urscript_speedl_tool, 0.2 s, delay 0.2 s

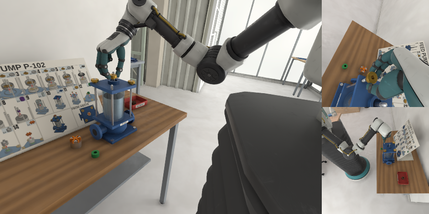R -150 165 592, 0 100 -1, -72 0 -69, 20, tips 15 27 125, 23 64 126, 6 61 125, -10 43 56, -22 42 51. Base. Camera 435, 4 42 91, 99 -10 0

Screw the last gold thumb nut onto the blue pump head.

speedl(in_tool([0.000, -0.002, 0.006, 0.00, 0.00, 0.00]), a=5)
rq_move(241)
set_thumb([0.000, 0.000, 0.000])
set_index([0.000, 0.000, 0.000])
set_middle([0.000, 0.000, 0.000])
set_ring([0.000, 0.000, 0.000])
set_little([0.000, 0.000, 0.000])
set_base([0.000, 0.000, 0.00])
